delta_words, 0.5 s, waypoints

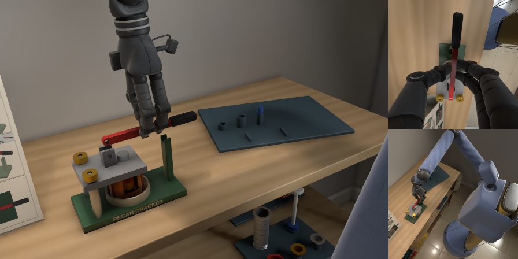R -106 319 648, 4 100 -2, 50 -4 -86, 6, tips 0 -14 176, 15 14 178, -15 13 178. Camera 481, -2 46 89, 100 4 0

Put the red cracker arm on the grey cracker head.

R down 15 away 1 tipaway 0 close 6t500524488i500480491m500479490
